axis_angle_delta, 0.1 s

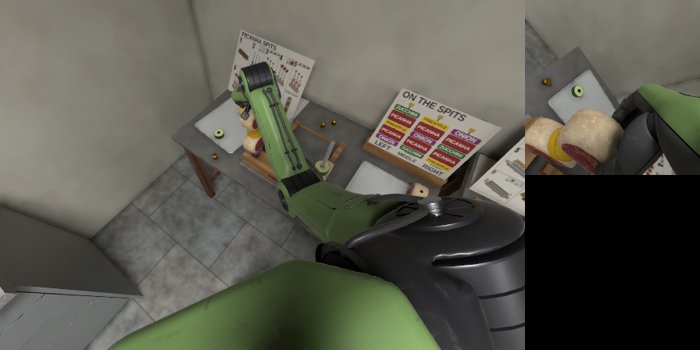R 644 -224 341, 9 -44 -89, 88 46 -14, 48, tips 15 14 124, 21 77 125, 4 77 125, -12 77 121. Base. Camera 112 -27 894, 46 -20 -87, -40 -92 0

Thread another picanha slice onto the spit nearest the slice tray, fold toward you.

position: -0.1 0.0 -1.9; rotation: 0.06 -0.44 0.89 0.3; gripper: 3.3; thumb: -0.1 1.3 -0.2; index: 0.0 -0.9 -0.1; middle: 0.0 -0.4 0.0; ring: 0.0 -0.1 0.0
base: 0.0 0.0 0.0
